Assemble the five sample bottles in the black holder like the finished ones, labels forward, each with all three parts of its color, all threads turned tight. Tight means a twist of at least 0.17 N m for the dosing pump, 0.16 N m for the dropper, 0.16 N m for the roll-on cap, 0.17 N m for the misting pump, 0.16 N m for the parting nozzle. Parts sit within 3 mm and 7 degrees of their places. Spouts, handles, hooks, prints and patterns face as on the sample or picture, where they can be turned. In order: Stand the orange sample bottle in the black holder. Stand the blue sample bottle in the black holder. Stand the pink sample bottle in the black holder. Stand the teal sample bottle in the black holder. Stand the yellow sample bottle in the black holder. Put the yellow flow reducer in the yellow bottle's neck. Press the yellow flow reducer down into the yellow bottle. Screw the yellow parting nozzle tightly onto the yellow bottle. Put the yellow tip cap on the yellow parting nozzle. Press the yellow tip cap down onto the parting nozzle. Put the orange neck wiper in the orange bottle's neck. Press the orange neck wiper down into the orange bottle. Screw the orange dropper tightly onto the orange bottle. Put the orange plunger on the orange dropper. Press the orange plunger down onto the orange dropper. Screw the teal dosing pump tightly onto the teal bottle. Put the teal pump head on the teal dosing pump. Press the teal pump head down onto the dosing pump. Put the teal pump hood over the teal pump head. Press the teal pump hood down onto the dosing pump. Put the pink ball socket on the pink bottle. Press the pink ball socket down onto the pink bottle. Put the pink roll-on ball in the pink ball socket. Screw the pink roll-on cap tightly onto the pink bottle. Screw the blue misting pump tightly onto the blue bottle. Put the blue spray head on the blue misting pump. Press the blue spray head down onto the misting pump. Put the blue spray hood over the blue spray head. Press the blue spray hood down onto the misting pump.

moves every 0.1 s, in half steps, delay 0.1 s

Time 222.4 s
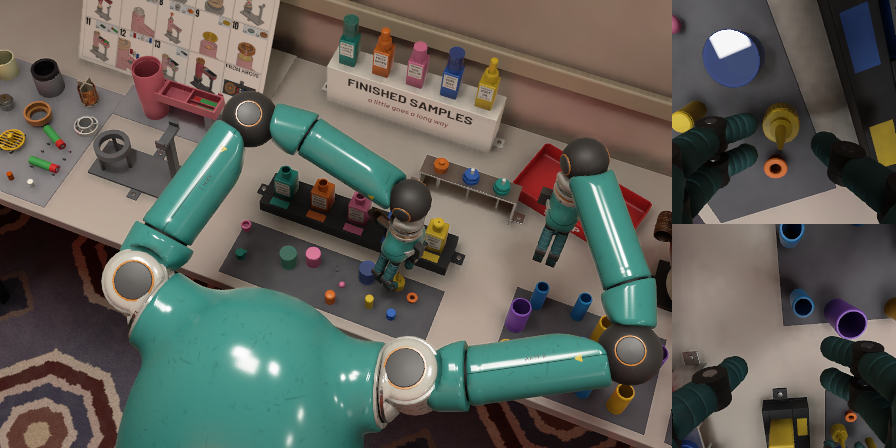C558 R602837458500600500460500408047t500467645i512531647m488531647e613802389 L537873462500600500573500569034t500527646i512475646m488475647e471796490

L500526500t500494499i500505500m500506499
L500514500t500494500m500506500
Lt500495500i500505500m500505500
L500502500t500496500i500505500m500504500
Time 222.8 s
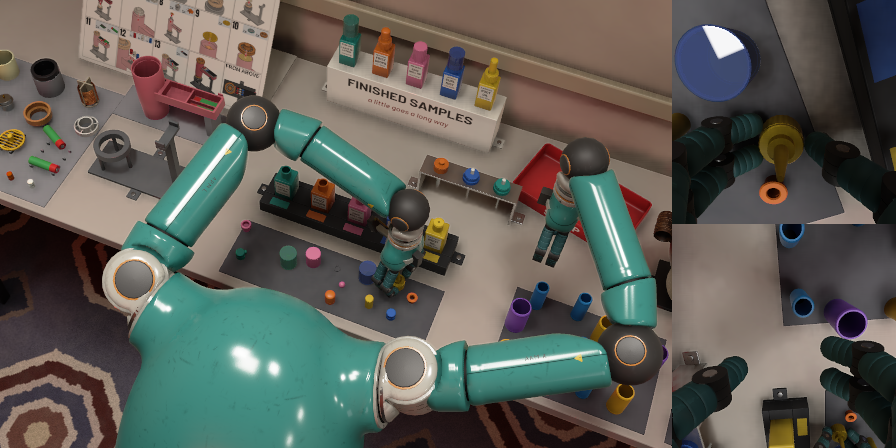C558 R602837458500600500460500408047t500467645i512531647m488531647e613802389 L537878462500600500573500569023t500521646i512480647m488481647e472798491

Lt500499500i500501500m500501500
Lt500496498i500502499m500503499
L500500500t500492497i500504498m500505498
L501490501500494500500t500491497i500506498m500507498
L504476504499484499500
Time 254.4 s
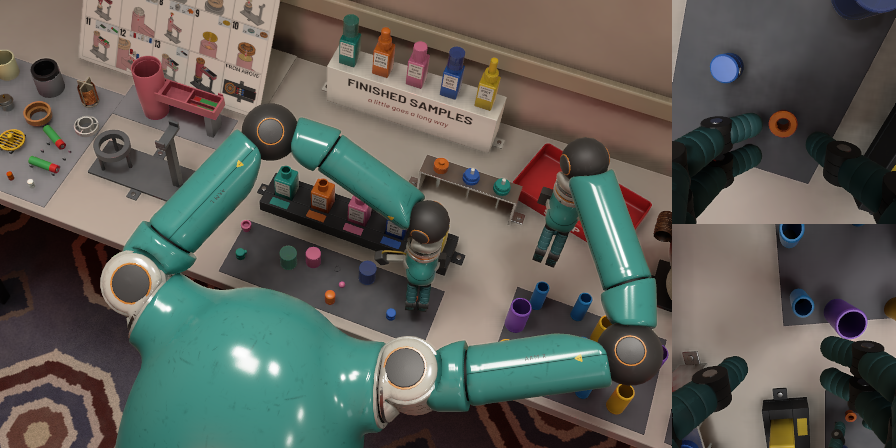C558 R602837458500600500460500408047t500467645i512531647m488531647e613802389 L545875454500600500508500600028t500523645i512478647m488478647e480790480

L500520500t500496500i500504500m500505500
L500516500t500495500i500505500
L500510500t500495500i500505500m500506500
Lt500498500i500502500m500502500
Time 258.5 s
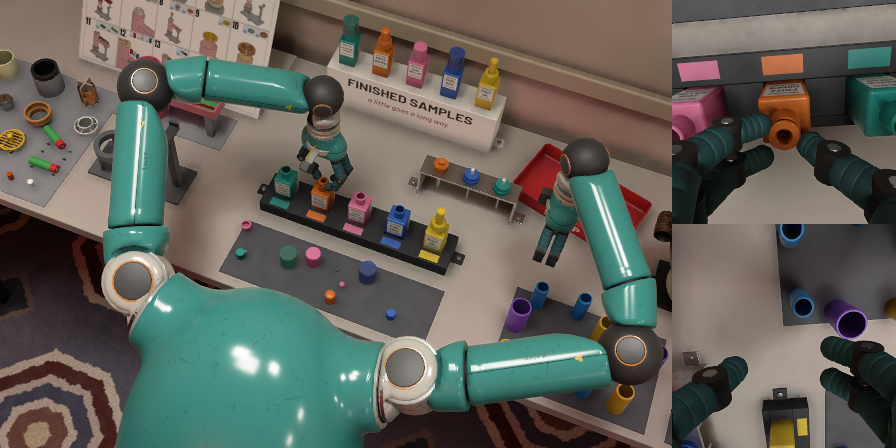C558 R602837458500600500460500408047t500467645i512531647m488531647e613802389 L501857506501600500413501549014t500517645i512484647m488486646e427788501

hold
L500500500i500501500
L500498500i500501500
Lt500502500i500498500m500498500
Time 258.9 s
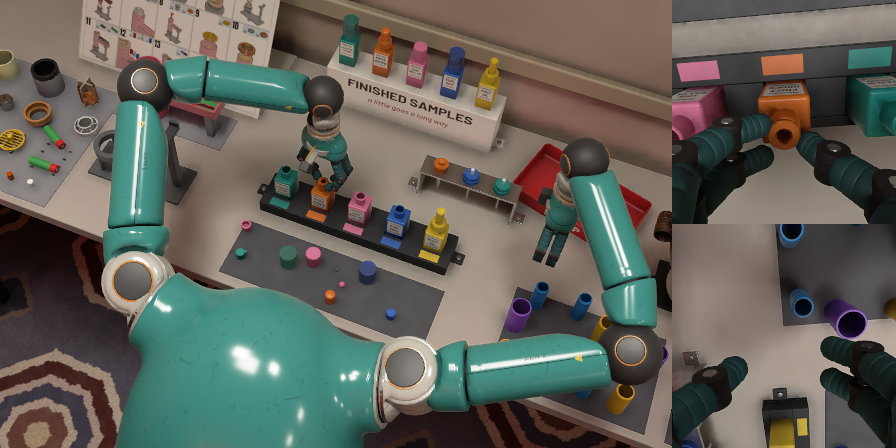C558 R602837458500600500460500408047t500467645i512531647m488531647e613802389 L501857506501600500413501549014t500517645i512484647m488486646e427788501

L500498500t500503500i500497500m500497500
L500492500t500505500i500495500m500495500
L500484500t500505500i500495500m500493500
L503482497500500503500
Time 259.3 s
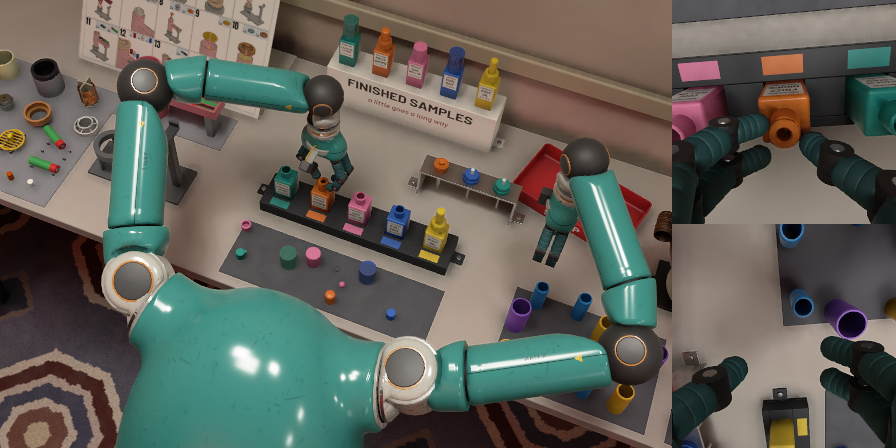C558 R602837458500600500460500408047t500467645i512531647m488531647e613802389 L501855506501600500413501549021t500520645i512481647m488483646e426787501

L507486493502500504500
L517492485503500506500e528484491
L522498482505500510500
L519502483505500510500
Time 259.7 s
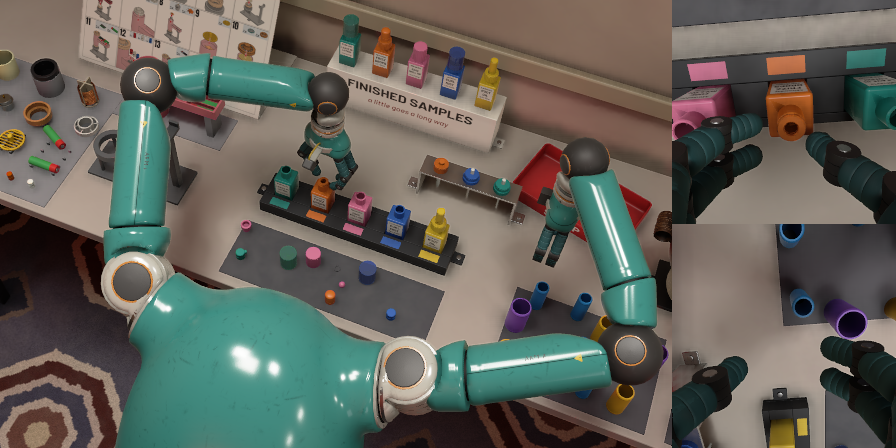C558 R602837458500600500460500408047t500467645i512531647m488531647e613802389 L504853504496600502413496549028t500523645i512478647m488478646e432784499

L514506488503500506500
L506512494
L501518499
L499522501
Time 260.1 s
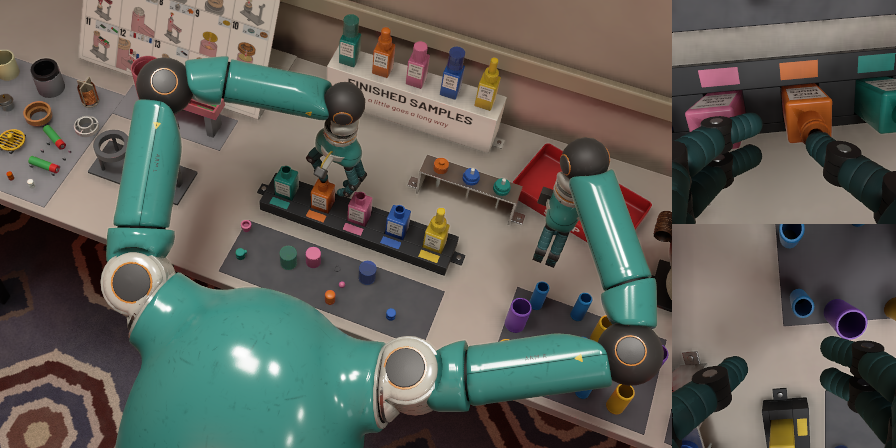C558 R602837458500600500460500408047t500467645i512531647m488531647e613802389 L505855502494600504413493549028t500523645i512478647m488478646e436784498

L499528501
L499536501
L499540501t500501502
L499540501
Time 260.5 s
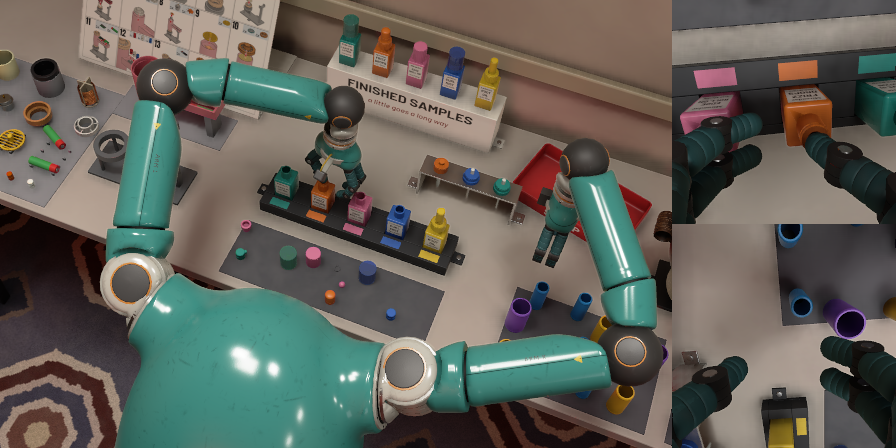C558 R602837458500600500460500408047t500467645i512531647m488531647e613802389 L505855502493600505413492549027t500522643i512478647m488478646e436785499

hold
Lt500502504
hold
hold
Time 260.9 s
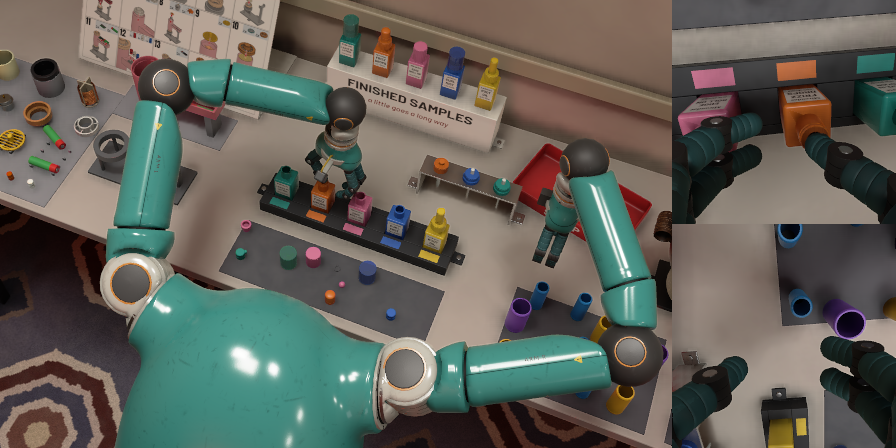C558 R602837458500600500460500408047t500467645i512531647m488531647e613802389 L505855502492600506413490549027t500522644i512478647m488478646e437784498

R497502509 L499530501t500502504
R492502517500498500500t500504500i500496500m500496500 L499516501t500503504
R477500539500492500500t500505500i500495500m500495500 L496484504
R461500559500488500500t500505500i500495500m500495500 L489446506
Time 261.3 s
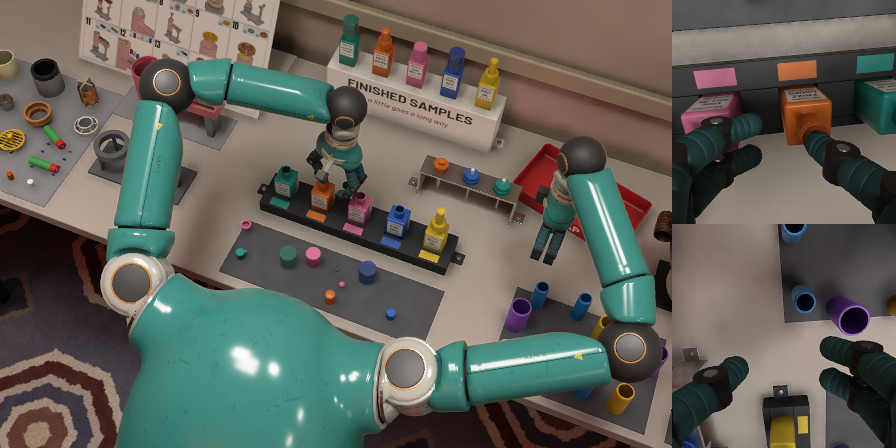C558 R599837464500600500463500407040t500471645i512528647m488528647e613802393 L505852502492600504413491549030t500525648i512478647m488478646e436784498

R444500579500482500500t500502500i500498500m500498500 L469410509t500501500
R432500592500476500500t500507498i500495499m500495499 L447398513t500498498
R428500600500474500500t500503499i500498499m500498499e467486607 L419402522
R428504602501472501500t500508498i500493499m500493499e459488604 L396410531497500497500
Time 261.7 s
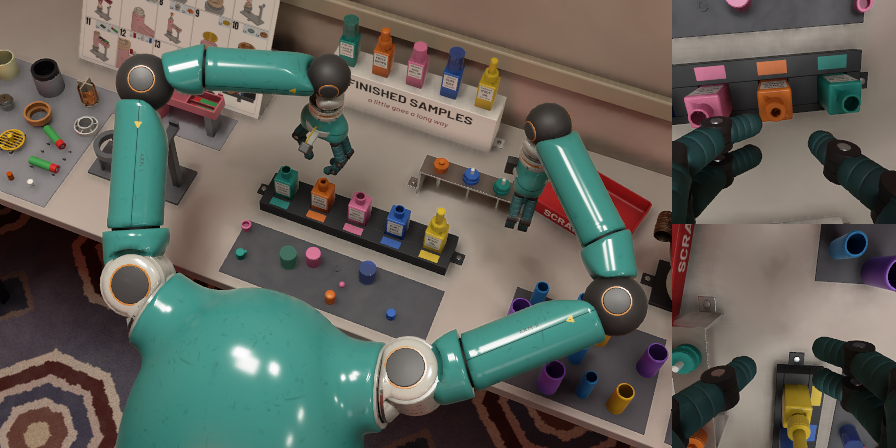C558 R586837481500600499478499403032t500476644i512525646m488525646e609799414 L494834505494600504413493549028t500524646i512478647m488478646e424778495

R426508601503472500500t500498501i500500501m500500501e452494603 L383434533e395508489
R426518601501472499500i500501501m500501501e445502602 L381460533499500499500e396524490
R429528601500474500500e438508598 L379484534
R432540598501476501500e436518591 L379496534499500499500
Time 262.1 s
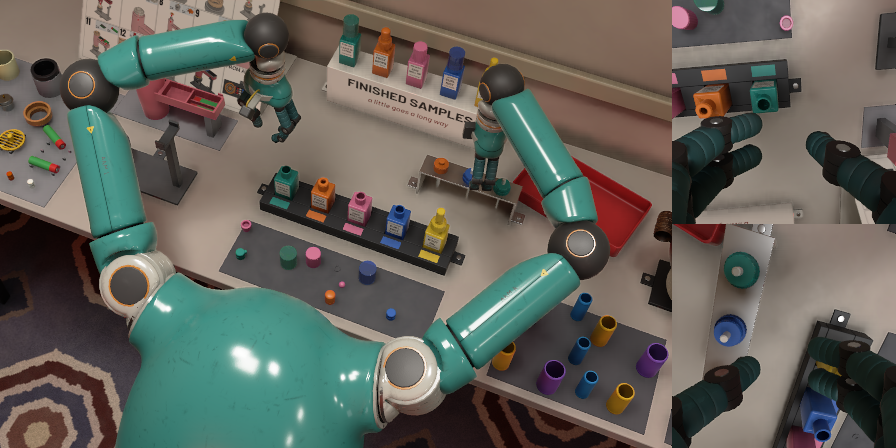C558 R571841503500600499498499400032t500475645i512524647m488524647e596799436 L469823513496600502413496549028t500523646i512478647m488478646e401781492

R440546584503480500500e442522572 L382500534
R451548566503484500500e451524558 L382502534499500499500
R470538540e470520535 L382502534
R486524520501496501500e486508515 L381500533499500499500
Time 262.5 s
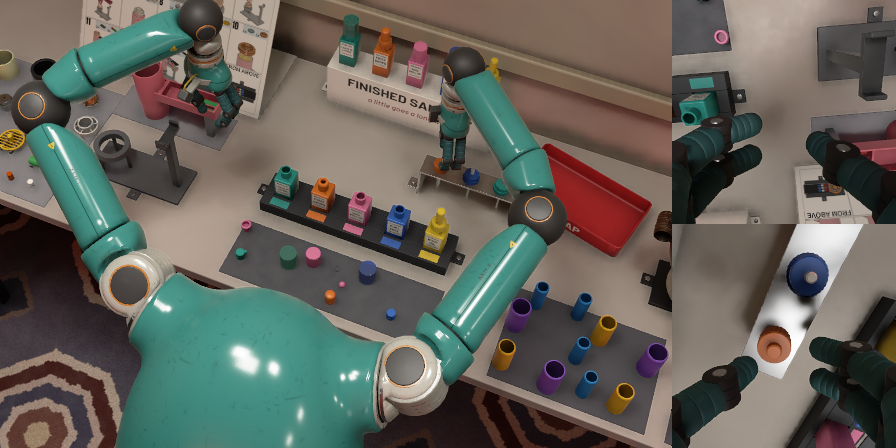C558 R560850518500600499510499401033t500474645i512524647m488524647e586804449 L443824520498600501413498549028t500523646i512478647m488478646e382789486

R496510507e496500504 L381498533
Re501502499 L381502533
R500500500501500499500 L382514534500500500500
L385526534499500499500
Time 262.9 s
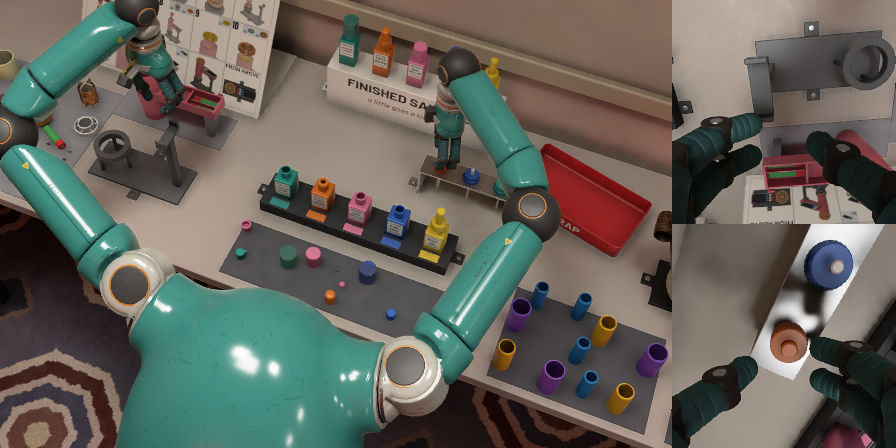C558 R559852519500600500511500401033t500474645i512524647m488524647e585804450 L417825527499600500413499549028t500523646i512478647m488478646e370797478

L399546528
L419562522
L447554516
L475532509
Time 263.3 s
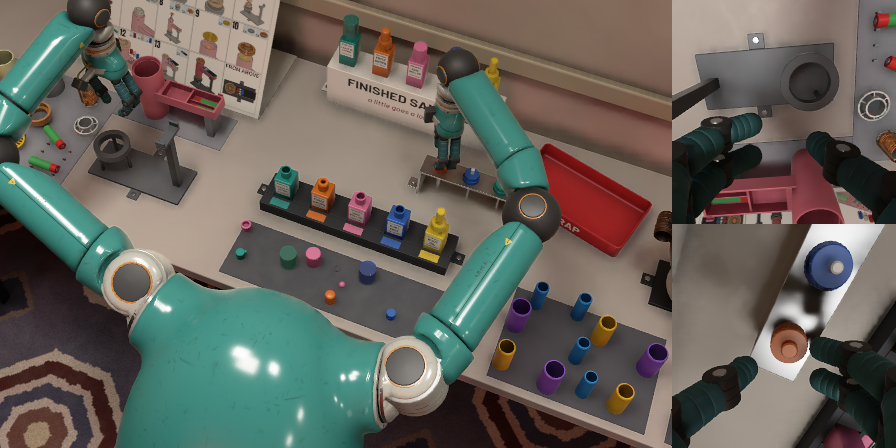C558 R559851519500600500511500401033t500474645i512524647m488524647e585804450 L398836532500600500413500550028t500523646i512478647m488478646e363803473

L492514503
hold
hold
R503500497
R506504494
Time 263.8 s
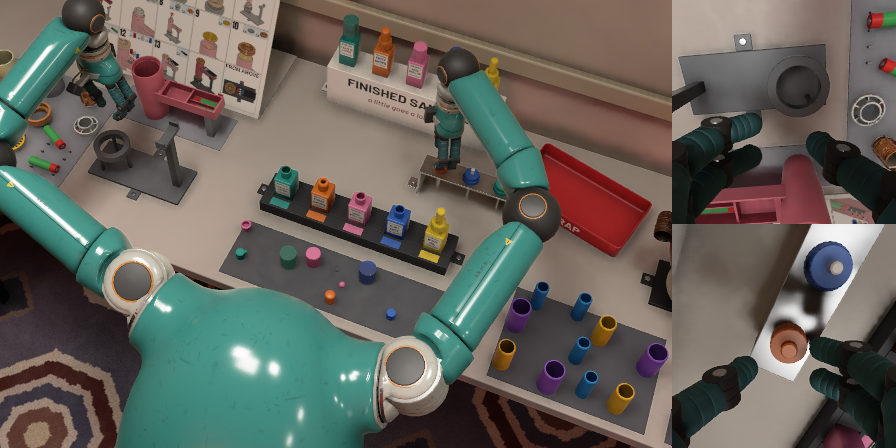C558 R560851519500600500511500401033t500474645i512524647m488524647e585804450 L398837533500600500413500550028t500523646i512478647m488478646e362803472

R506516494
R503526497
R501530499
R500528500t500504500i500496500m500496500
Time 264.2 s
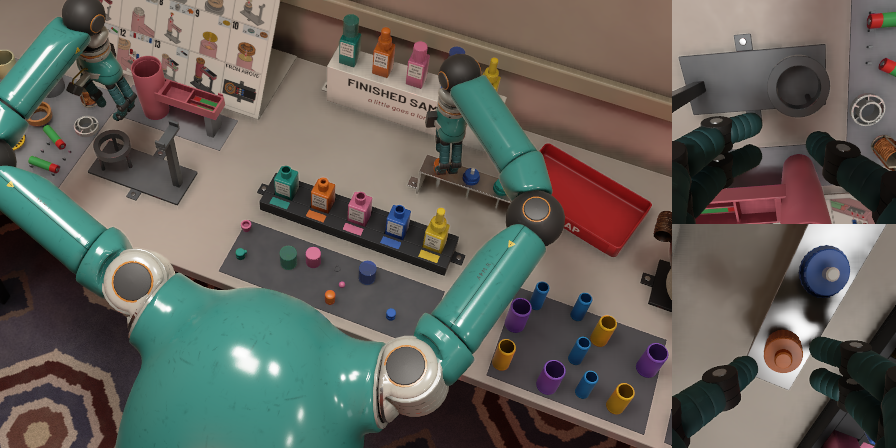C558 R560855518500600500511500401033t500474645i512524647m488524647e587807449 L398837533500600500413500550028t500523646i512478647m488478646e362803472

R500520500i500495500m500495500
R500510500t500505500i500495500m500495500
Rt500505500i500495500m500495500
Rt500505500i500495500m500495500
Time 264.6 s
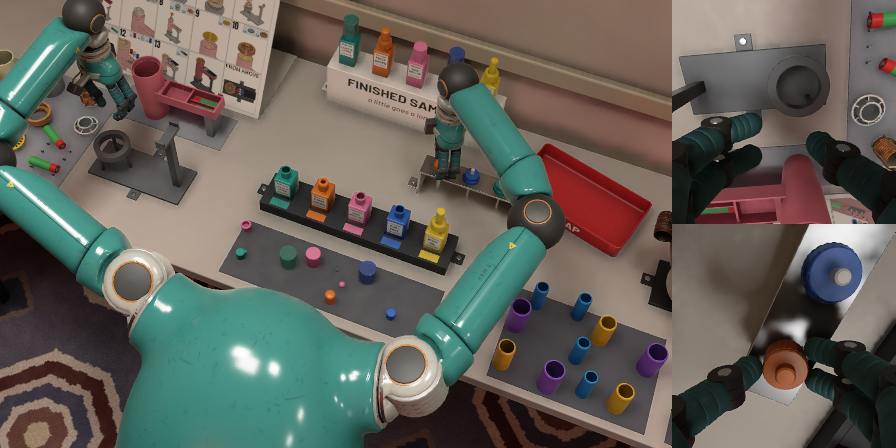C558 R560859518500600500511500401024t500479645i512520647m488520647e588808449 L398837533500600500413500550028t500523646i512478647m488478646e362803472

Rt500501500i500499500m500499500
Rt500503499i500497499m500497499
Rt500507497i500495498m500495498
R500492500t500509496i500493497m500493497
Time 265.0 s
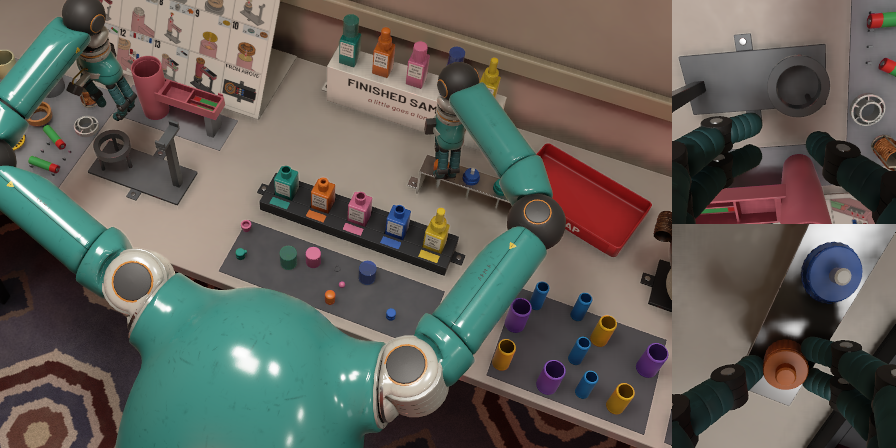C558 R560859518500600500511500401022t500480645i512519647m488519647e588808449 L398837533500600500413500550028t500523646i512478647m488478646e362803472

R500478500
R500448500t500509497i500493498m500493498
R500422500
R500406500e476454505
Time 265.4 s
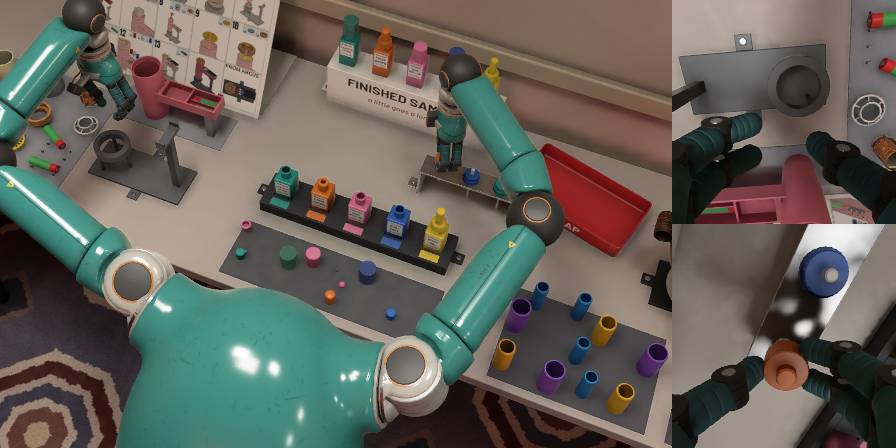C558 R561848518500600501511501401021t500480645i512518646m488518646e586804449 L398837533499600500413500550028t500523646i512478647m488478646e362803472

R496406499e472452504
R477424495499496499500e470462505
R453450489499490499500e473474508
R419474484500478500500e476482508
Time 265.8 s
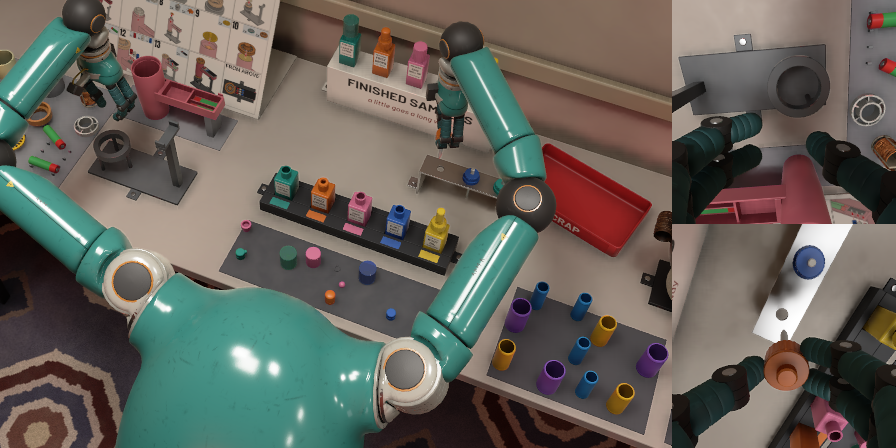C558 R553831516500600500516500401021t500480645i512518647m488518647e580795450 L398837533499600500413500550028t500523646i512478647m488478646e362803472

R395492477499468501500
R382498473499458501500
R378500472499452501500
R378500472500450503500e451490523
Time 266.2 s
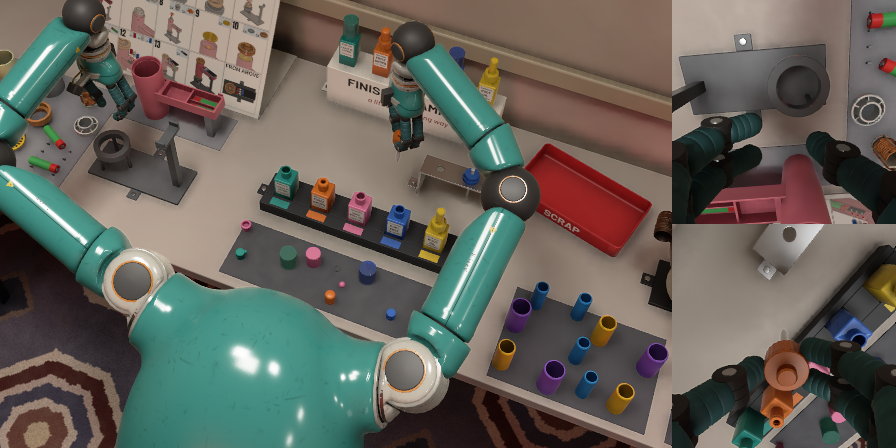C558 R527831511500600499547499412021t500480645i512518647m488518647e573794454 L398837533499600500413500550028t500523646i512478647m488478646e362803472

R380502472500452503500
R385504473499460501500
R396510476499470501500
R429518485500482500500
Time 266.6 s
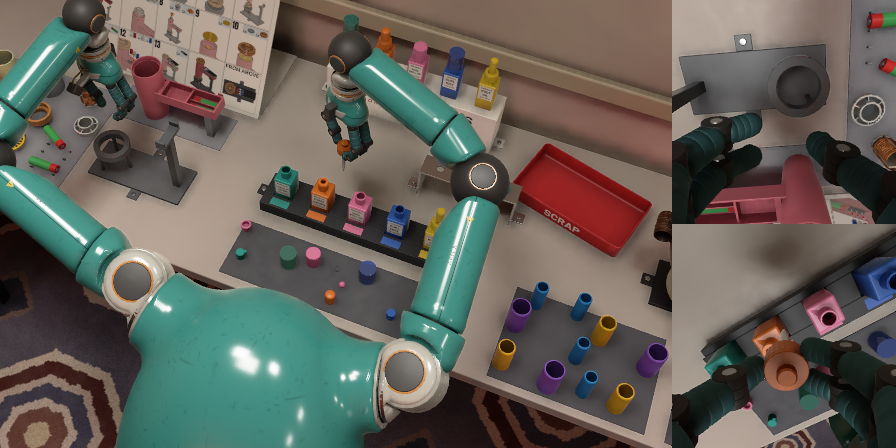C558 R506832506500600499568499427021t500480645i512518647m488518647e560793460 L398837533499600500413500550028t500523646i512478647m488478646e362803472

R463522492501492501500
R487514496
hold
R500500500
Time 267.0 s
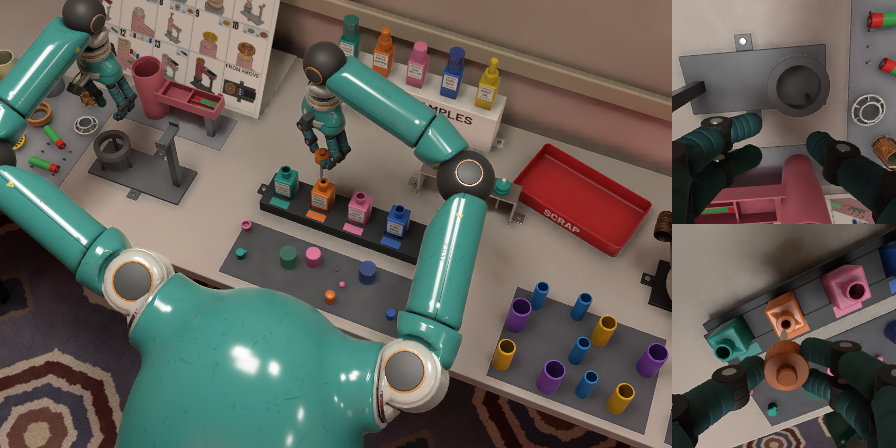C558 R501835505499600499571500429021t500480645i512518647m488518647e558795461 L398837533500600500413500550028t500523646i512478647m488478646e362803472

hold
R500500500500498500500
R501504501499496499500
R501508501500492497500e497498500
R501510501500492497500e497498500
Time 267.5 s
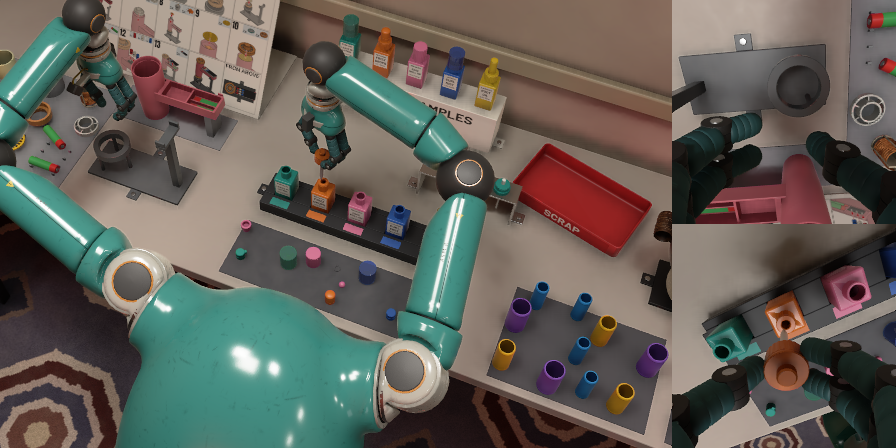C558 R501836505500600499573499431021t500480645i512518647m488518647e558795461 L398837533500600500413500550028t500523646i512478647m488478646e362803472

R503512500500492497500e499502501
R503528500e504512504
R501542501e507520507
R501552501e510524507
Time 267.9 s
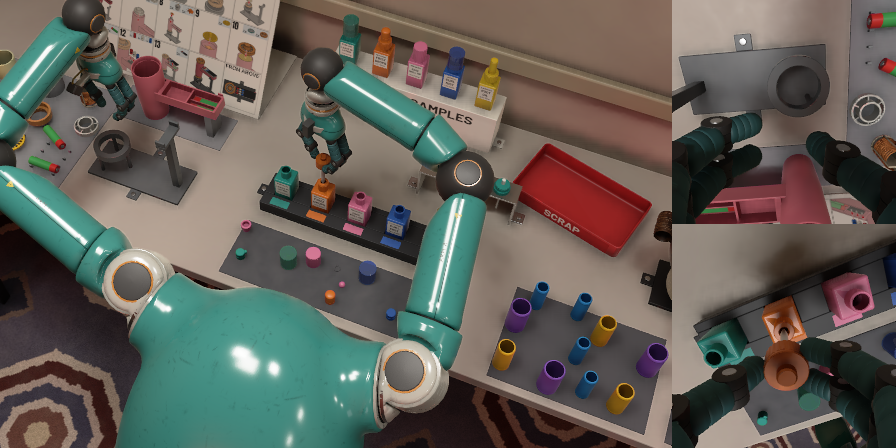C558 R501841505502600499575498434021t500480645i512518647m488518647e559797462 L398837533500600500413500550028t500523646i512478647m488478646e362803472

R500556500
R500548500
R500538500
R500528500
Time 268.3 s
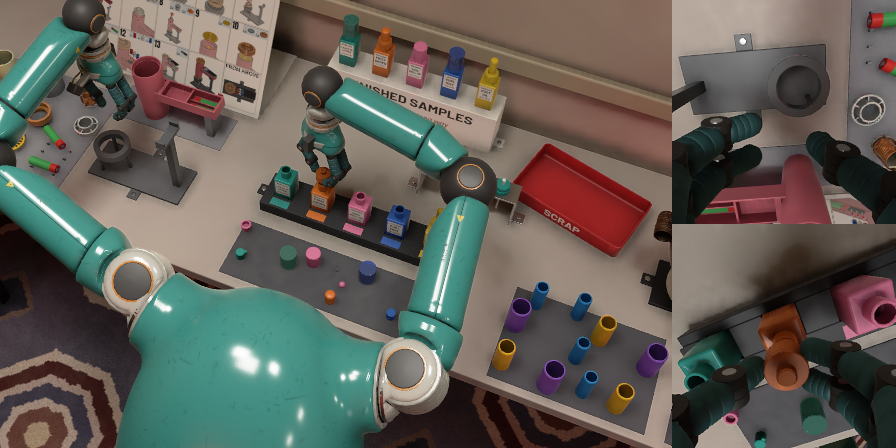C558 R502853506502600499575498434021t500480645i512518647m488518647e561802463 L398837533500600500413500550028t500523646i512478647m488478646e362803472

R500520500
R499512499
R500508500
hold
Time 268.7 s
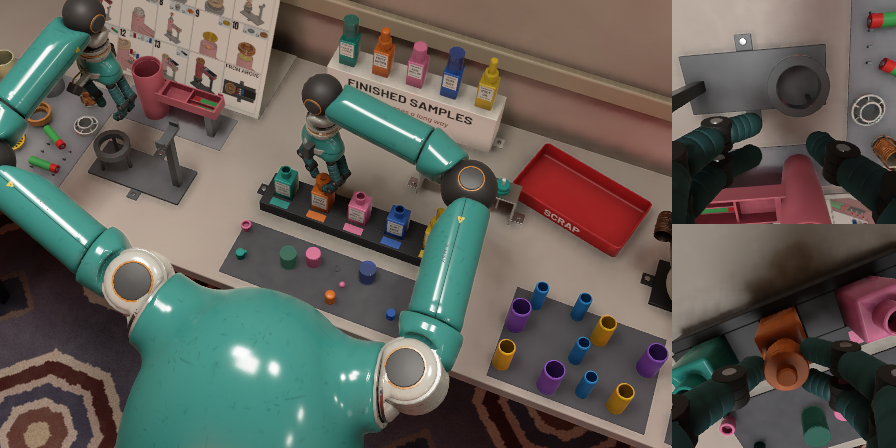C558 R501855506502600499575498434021t500480645i512518647m488518647e561804463 L398837533500600500413500550028t500523646i512478647m488478646e362803472

hold
R503502500499514499500t500510497i500491497m500491497
R503504500499534499500t500515495i500487496m500487496
R504504501499566499500m500487495e501488496
R504502501499596499500
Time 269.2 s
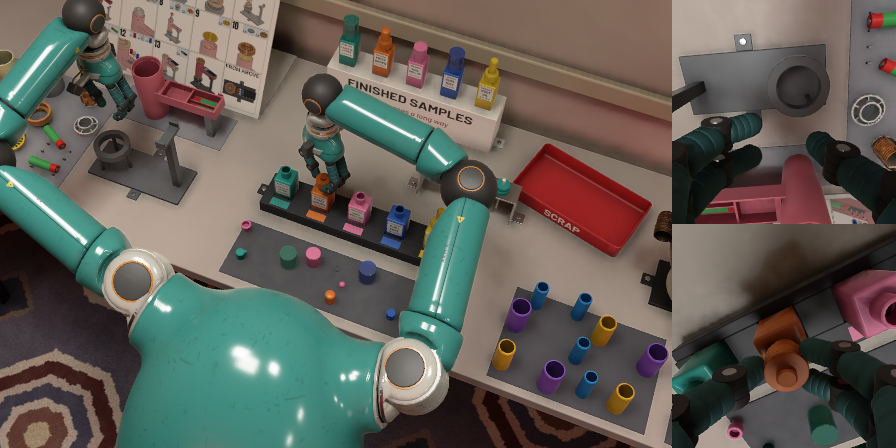C558 R502855506501600498556498417020t500481645i512517646m488518646e561803463 L398837533500600500413500550028t500523646i512478647m488478646e362803472

R507502501499612499500i500488496
R507504501499618499500e507486493
R506504500499620499500
R507504498500620497500e505480491
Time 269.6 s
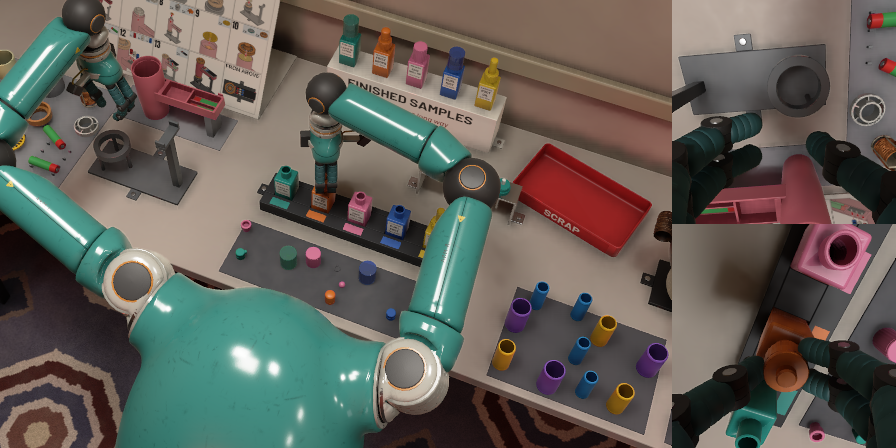C558 R503855506500600498485498401020t500481645i512517646m488518646e562800462 L398837533500600500413500550028t500523646i512478647m488478646e362803472

R506504497497618497500
R506504497499618499500e505482491
R504504496499618499500e504478490
R504504496499620499500
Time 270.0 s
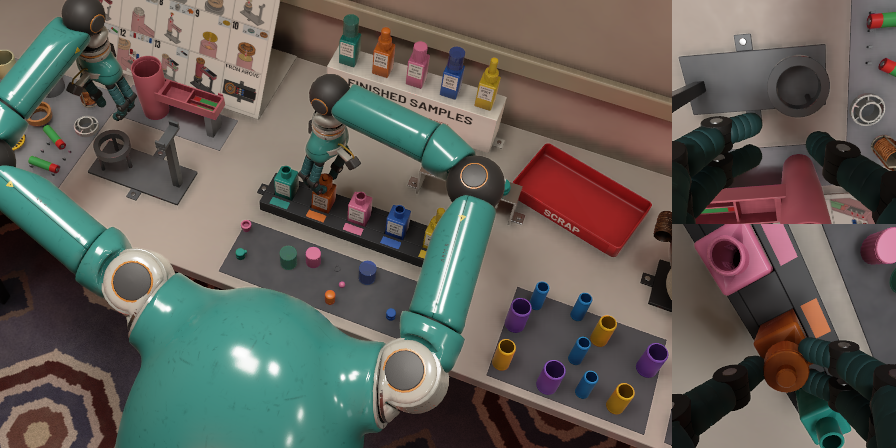C558 R503855505498600499409498458020t500481645i512517646m488518646e563796460 L398837533500600500413500550028t500523646i512478647m488478646e362803472

R503504494499620499500e500474489
R501504496497620497500
R500504494497618497500e493474490
R500504494499618499500
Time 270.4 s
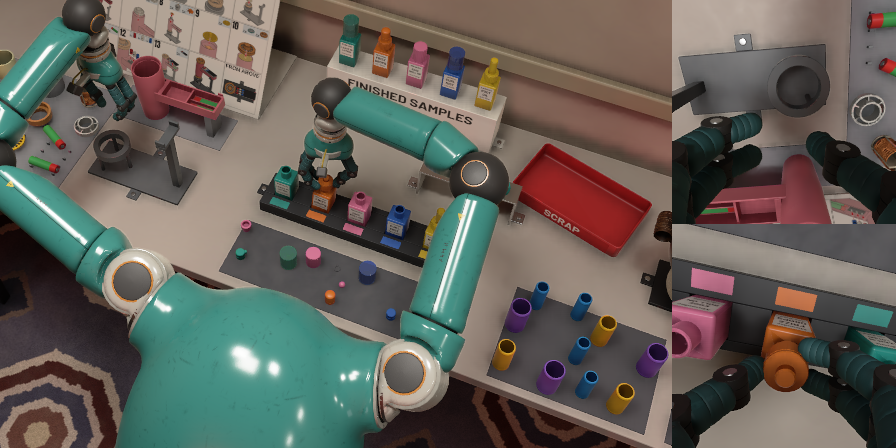C558 R503855504498600500410498543020t500481645i512517646m488517646e562790457 L398837533500600500413500550028t500523646i512478647m488478646e362803472

R498504496499618499500e490470488
R496504496499618499500
R496504496497618497500e477468489
R497504497497620497500
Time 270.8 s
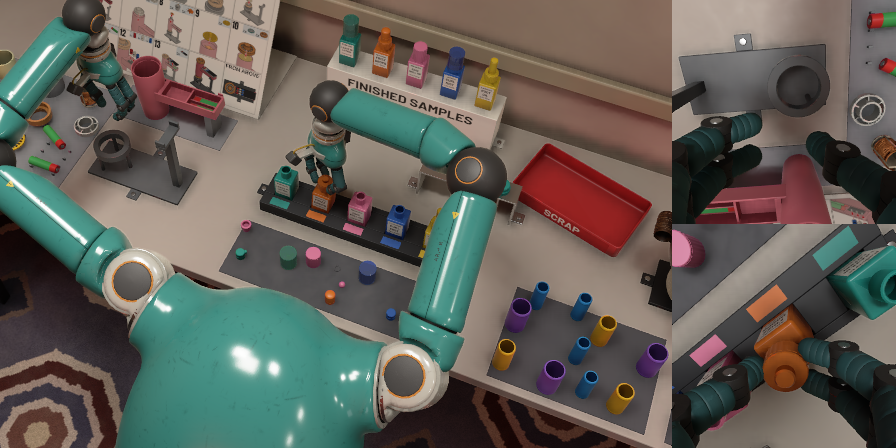C558 R502855504499600502476498597020t500481645i512517646m488517646e559784455 L398837533499600500413500550028t500523646i512478647m488478646e362803472

R496504499499620499500e473472491
R494504500499618499500
R496504502499616499500
R497504503499614499500e489500503
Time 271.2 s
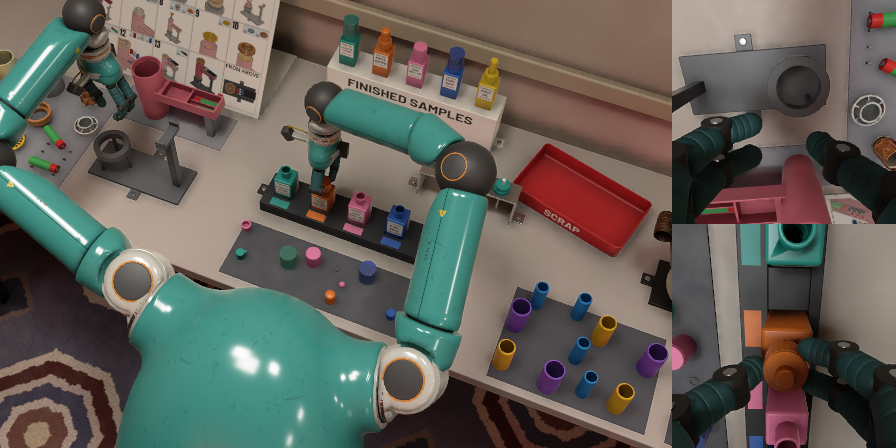C558 R501855504501600502559498581020t500481645i512517646m488517646e554779453 L398837533500600500413500550028t500523646i512478647m488478646e362803472

R497504503499616499500e500516511
R499504504497616500500t500516494m500489497e503520514
R499504504497616500500e499514510
R499504504499612499500t500513495i500491496m500491497
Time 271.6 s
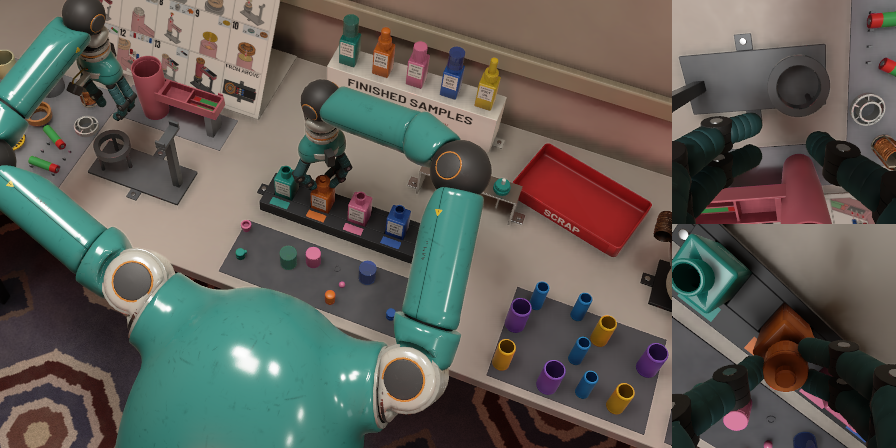C558 R501855505501600501598498519020t500481645i512517646m488518646e554782455 L398837533499600500413500550028t500523646i512478647m488478646e362803472

R500502503499584499500t500505499i500496499m500496499
R501502501499552499500t500499500i500501500m500500499
R500502500500526500500t500497500i500501500m500501500
Rt500496500i500503500m500503500
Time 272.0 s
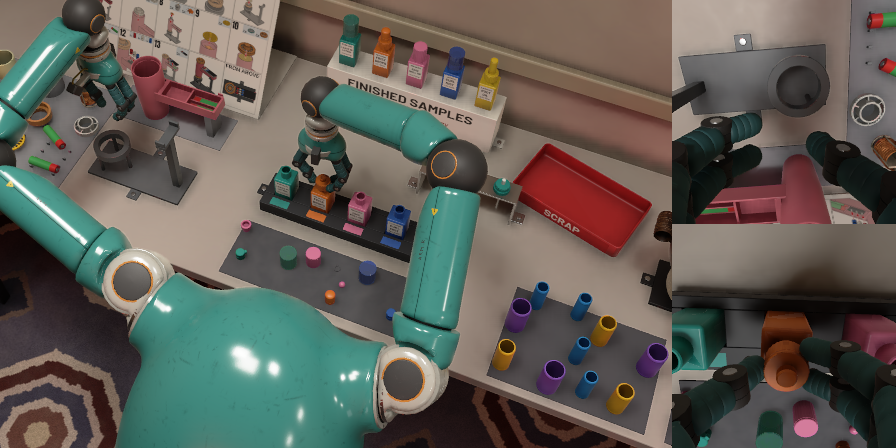C558 R501856505502600499594498466022t500479646i512519647m488519646e552781455 L398837533500600500413500550028t500523646i512478647m488478646e362803472

Rt500496500i500504500m500504500
hold
Ri500503500
Ri500502500
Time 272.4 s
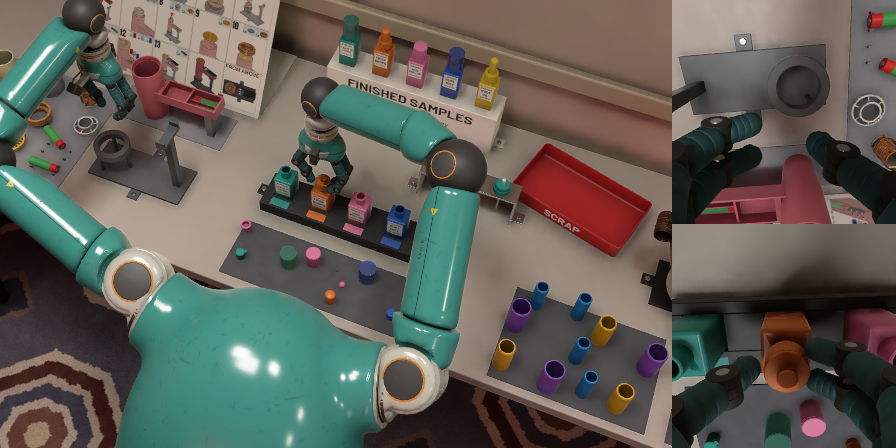C558 R501856505502600500593498464030t500475646i512522647m488523646e552780455 L398837533500600500413500550028t500523646i512478647m488478646e362803472

R500500500500488500500m500501500
R500500500500470500500i500501500
R501500499500438500500m500501500e509508503
R501500499501408501500
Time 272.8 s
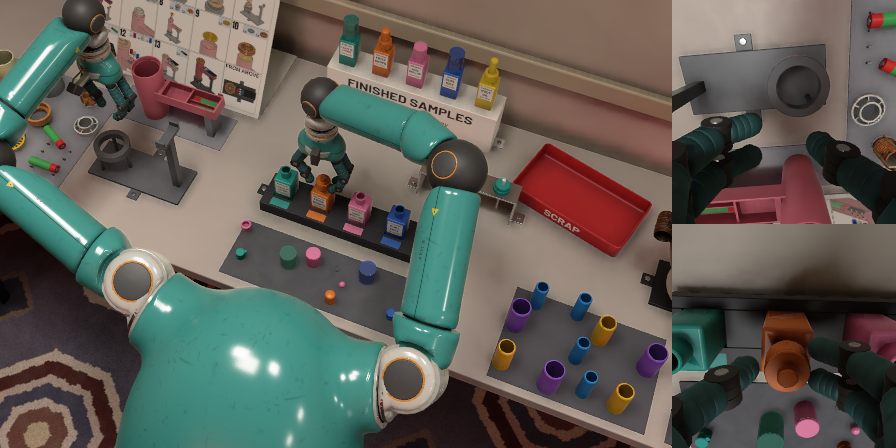C558 R501856505502600500598498480032t500475646i512524647m488524646e553782455 L398837533500600500413500550028t500523646i512478647m488478646e362803472

R500500497501392501500
R501500499501386501500e520522508
R501500499499386501500
R503500497499386501500e519524507
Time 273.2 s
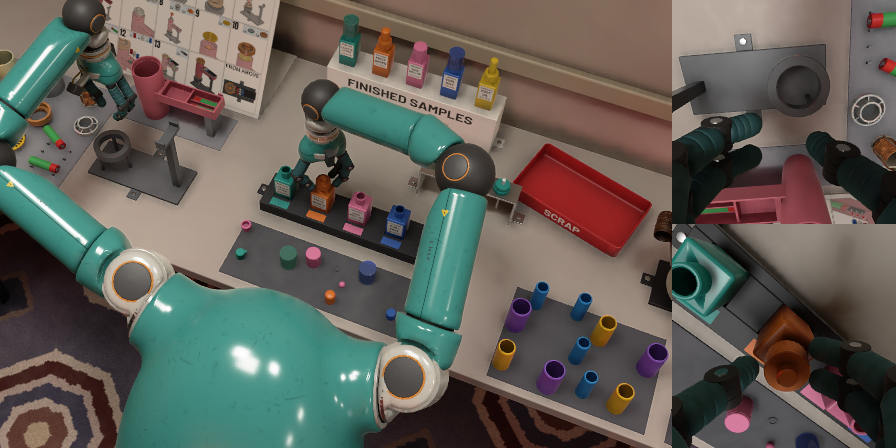C558 R502856505501600501583498556032t500475646i512524647m488524646e558787457 L398837533500600500413500550028t500523646i512478647m488478646e362803472

R504500498501384501500
R503500500501384501500e517522505
R501500499499384501500
R503500500499386501500e510522507
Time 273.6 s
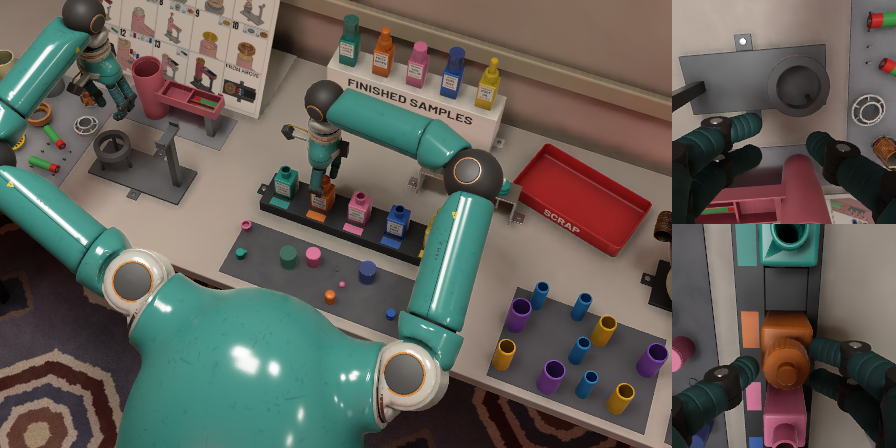C558 R502856504500600501511499599032t500475646i512524647m488524646e561792459 L398837533500600500413500550028t500523646i512478647m488478646e362803472

R504500501501386501500
R501500501501386501500e509520505
R501500501501384501500
R501500501501384501500e506520506
